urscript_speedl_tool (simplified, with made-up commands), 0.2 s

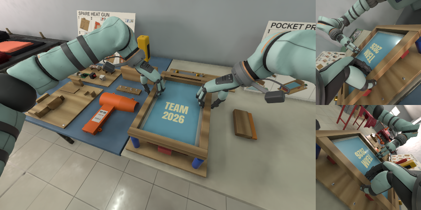R 155 286 263, 1 100 2, -94 1 34, 15, tips 13 26 104, 19 53 105, 5 53 106. L -24 288 327, 1 100 2, -94 0 34, 15, tips 13 -26 104, 20 -54 106, 6 -54 105. Base. Head 4 32. Camera 1252, -1 73 68, 100 2 0

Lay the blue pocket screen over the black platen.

right: speedl(in_tool([0.002, 0.000, 0.051, 0.00, 0.00, 0.00]), a=5)
right: rq_move(255)
right: set_thumb([0.000, 0.000, 0.000])
right: set_index([0.000, 0.000, 0.000])
right: set_middle([0.000, 0.000, 0.000])
left: speedl(in_tool([0.005, 0.002, 0.049, -0.02, 0.00, 0.00]), a=5)
left: rq_move(255)
left: set_thumb([0.000, 0.000, 0.000])
left: set_index([0.000, 0.000, 0.000])
left: set_middle([0.000, 0.000, 0.000])
set_base([0.000, 0.000, 0.00])
set_head([0.00, 0.00])
